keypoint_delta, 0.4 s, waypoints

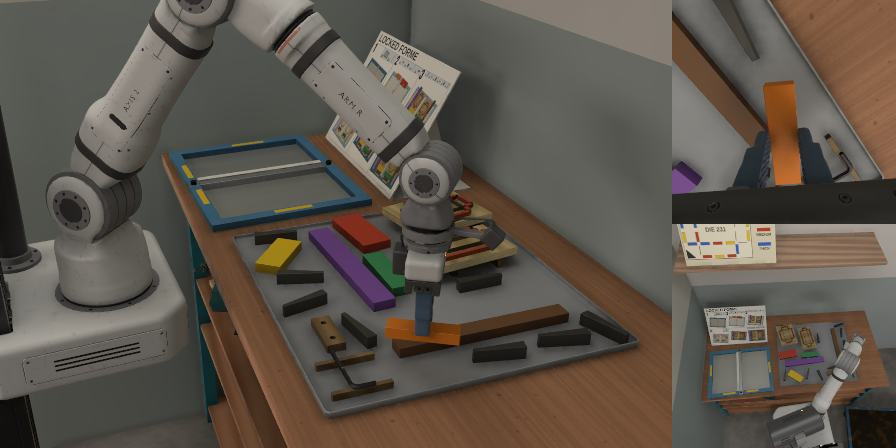R 119 610 959, 0 100 0, -20 0 -98, 26. Base. Camera 692, 0 43 90, 100 1 0

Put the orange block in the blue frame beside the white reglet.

R461486664505500491493499507
